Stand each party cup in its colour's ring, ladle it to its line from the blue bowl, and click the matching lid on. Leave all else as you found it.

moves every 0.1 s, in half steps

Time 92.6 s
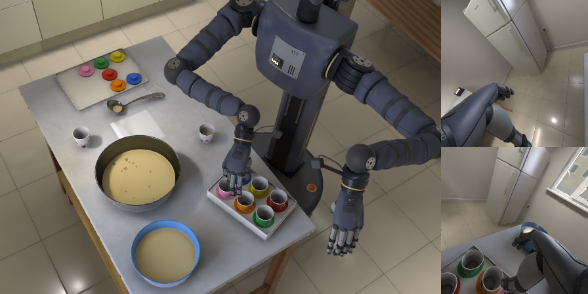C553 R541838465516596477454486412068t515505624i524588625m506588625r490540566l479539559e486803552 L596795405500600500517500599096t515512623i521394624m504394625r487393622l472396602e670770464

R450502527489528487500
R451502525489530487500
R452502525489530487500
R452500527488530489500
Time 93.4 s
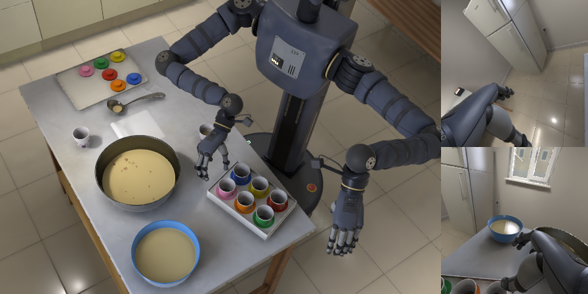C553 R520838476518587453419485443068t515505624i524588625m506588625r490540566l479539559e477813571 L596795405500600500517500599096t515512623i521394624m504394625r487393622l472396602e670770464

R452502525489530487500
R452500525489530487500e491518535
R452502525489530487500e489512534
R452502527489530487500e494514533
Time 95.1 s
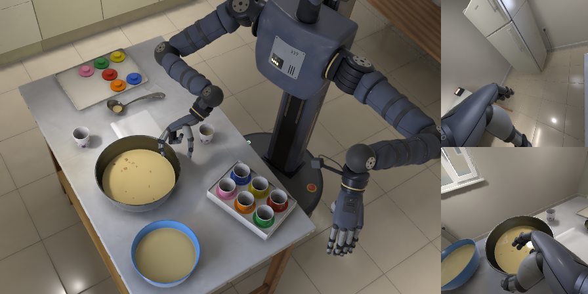C553 R488838493498566425401507509068t515505624i524588625m506588625r490540566l479539559e474823593 L596795405500600500517500599096t515512623i521394624m504394625r487393622l472396602e670770464

B500500489
B500500476
R497500503 L496500501 B500500463
B500500452
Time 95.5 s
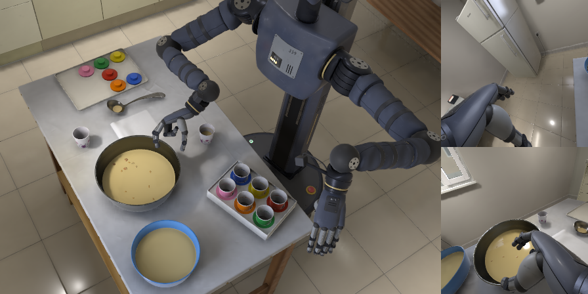C553 R481838502491566425402507518068t515505624i524588625m506588625r490540566l479539559e475823601 L581795405499600500525500597096t515512623i521394624m504394625r487393622l472396602e662770459

L496498501500500498500 B500500444
R498500501500502500500 L498498501 B500500436
B500500430
R500500502 L500500502 B500500427
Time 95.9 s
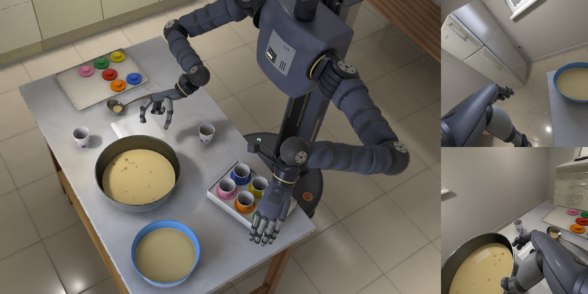C553 R466838527476566429408507538068t515505624i524588625m506588625r490540566l479539559e481823624 L544795412500600500544500590096t515512623i521394624m504394625r487393622l472396602e636770448

B500500426
B500500426
B500500428
B500500433
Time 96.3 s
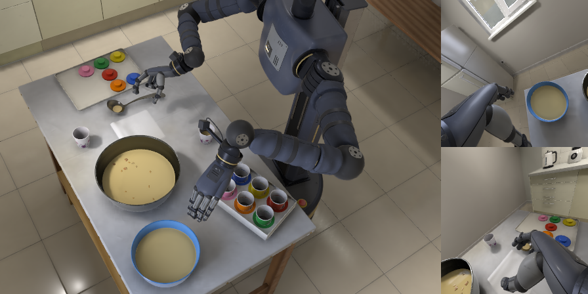C553 R457838558460566436419507558068t515505624i524588625m506588625r490540566l479539559e493823649 L507795428500600500563500577096t515512623i521394624m504394625r487393622l472396602e604770443

B500500440
B500500448
B500500458
R500500498 L502500499 B500500469
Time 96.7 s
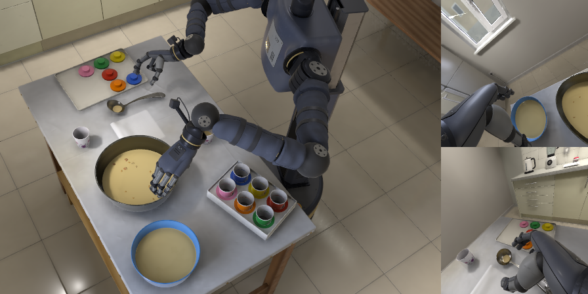C553 R455838579451566443428507569068t515505624i524588625m506588625r490540566l479539559e505823665 L485795443500600500574500567096t515512623i521394624m504394625r487393622l472396602e581770443

R501500496 L503500497 B500500482
L503500497 B500500493
R501498496500498500500 L503500497
hold
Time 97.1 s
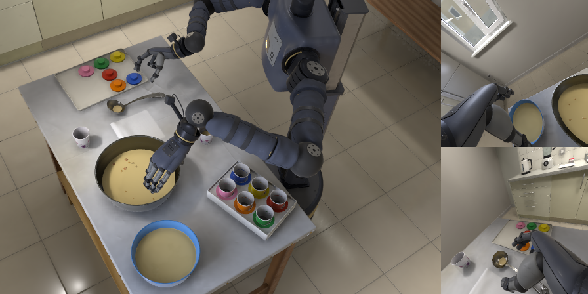C553 R455838582451566443429507570068t515505624i524588625m506588625r490540566l479539559e508823668 L482795445500600500576500565096t515512623i521394624m504394625r487393622l472396602e576770444

hold
hold
R500508500500504500500t500505500i500494500m500495500
R502516500500508500500t500512500i500487500m500488500
